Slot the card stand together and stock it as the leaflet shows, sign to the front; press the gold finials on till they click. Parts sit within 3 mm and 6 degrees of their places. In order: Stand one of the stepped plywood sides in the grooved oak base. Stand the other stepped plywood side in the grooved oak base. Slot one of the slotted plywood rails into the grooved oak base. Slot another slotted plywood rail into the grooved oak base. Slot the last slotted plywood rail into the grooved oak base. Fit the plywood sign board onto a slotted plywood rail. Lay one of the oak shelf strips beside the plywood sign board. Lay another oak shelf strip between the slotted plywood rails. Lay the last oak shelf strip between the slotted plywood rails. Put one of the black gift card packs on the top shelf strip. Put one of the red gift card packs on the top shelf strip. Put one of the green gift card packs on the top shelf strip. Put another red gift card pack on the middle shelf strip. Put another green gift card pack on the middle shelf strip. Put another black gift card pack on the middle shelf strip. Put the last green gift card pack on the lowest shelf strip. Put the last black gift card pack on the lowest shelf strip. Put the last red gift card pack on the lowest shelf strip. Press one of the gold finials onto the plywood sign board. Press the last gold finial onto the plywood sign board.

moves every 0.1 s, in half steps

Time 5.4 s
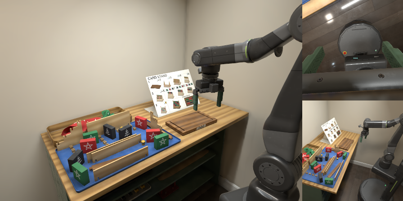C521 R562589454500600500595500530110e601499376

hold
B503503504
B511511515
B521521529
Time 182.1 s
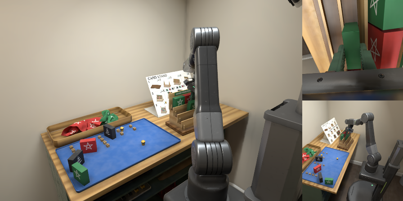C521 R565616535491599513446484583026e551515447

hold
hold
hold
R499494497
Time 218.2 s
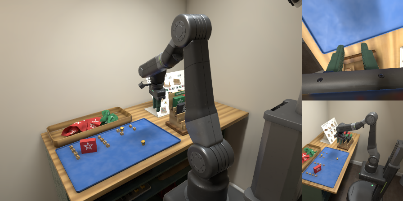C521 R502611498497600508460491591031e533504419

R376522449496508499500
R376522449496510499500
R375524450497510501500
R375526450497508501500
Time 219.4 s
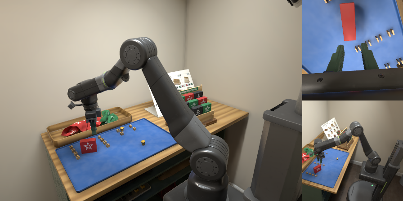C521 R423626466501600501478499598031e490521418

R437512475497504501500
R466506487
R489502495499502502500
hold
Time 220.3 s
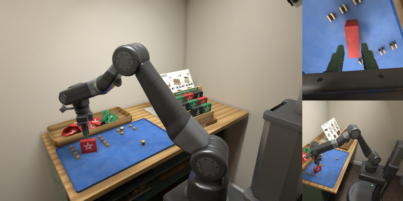C521 R416629464501600500480500598031e483526418

R504538501
R503536499
R502530501
R503518499
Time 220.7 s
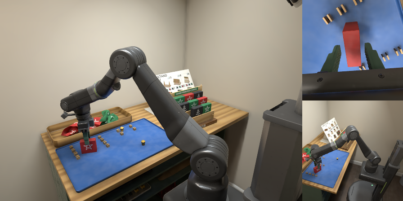C521 R416637464501600500480500598044e480529419

R503506499
hold
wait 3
R504498501
R506498502
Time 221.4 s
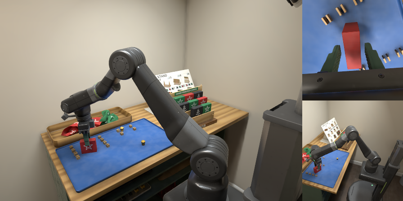C521 R416639464500600500480500598044e480529420

hold
hold
hold
R503498499499500502460
R503498499499500502460
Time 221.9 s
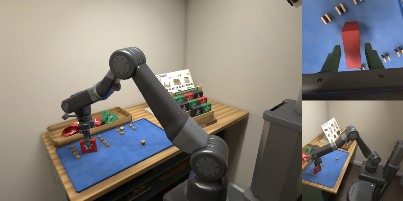C521 R417639464500600500480500598044e480529420

R503498499500500500460
hold
hold
R503498499500500500472
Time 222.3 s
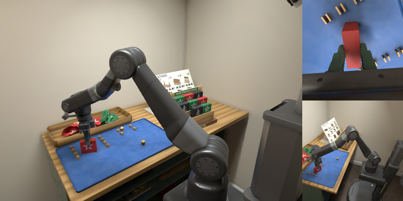C521 R417639464500600500480500598027e480529420

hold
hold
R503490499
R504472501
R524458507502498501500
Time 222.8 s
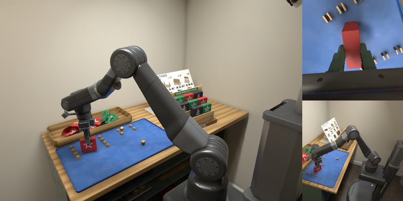C521 R417635465500600500480500598026e481528419

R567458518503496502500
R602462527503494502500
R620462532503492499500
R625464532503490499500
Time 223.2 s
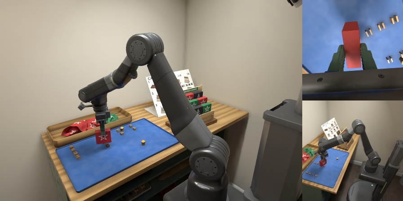C521 R439627471499600502475498597028e495518419

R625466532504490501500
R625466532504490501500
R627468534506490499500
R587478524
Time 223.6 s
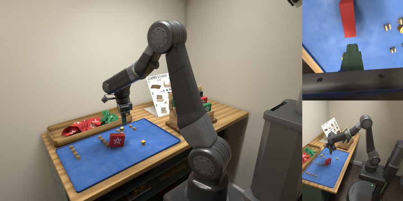C521 R465620478498600505468494595000e513509417

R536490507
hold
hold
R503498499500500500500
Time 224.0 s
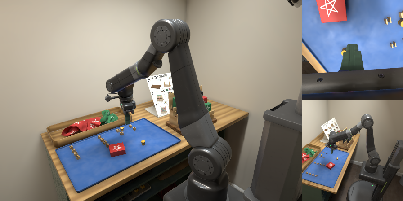C521 R467620478498600505468494595000e516508416

R503498499
R499502497500492500540
R494510491500478500540
R487520480500458500540
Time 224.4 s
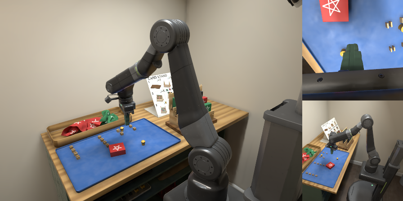C521 R466621477498600505457494590004e516508417

R481530471499436502540
R477536463499420502540
R475540462502414501540
R479538467514418493537
